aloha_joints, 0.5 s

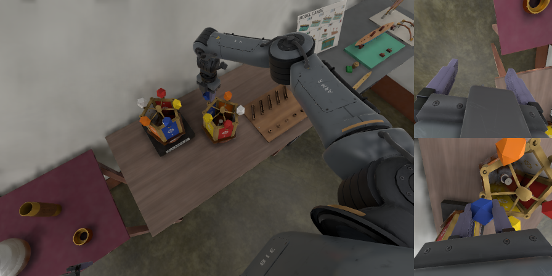R joints 79 38 -103 51 -69 5 6, 584 -412 243, -1 0 -100, -99 -15 1, 35. L joints -10 8 12 111 39 -105 7, 341 400 196, 1 0 -100, 82 -58 0, 94. Torso joints 638. Base. Camera 203 -40 957, 29 -28 -92, -69 -72 0
[-0.182, 0.131, 0.204, 1.938, 0.673, -1.833, 0.122, 1.00, 1.377, 0.668, -1.799, 0.888, -1.211, 0.095, 0.105, 0.38, 0.638, 0.000, 0.000, 0.000]

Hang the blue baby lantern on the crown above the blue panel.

[-0.182, 0.130, 0.205, 1.938, 0.673, -1.833, 0.120, 1.00, 1.356, 0.656, -1.800, 0.861, -1.191, 0.096, 0.103, 0.35, 0.638, 0.000, 0.000, 0.000]
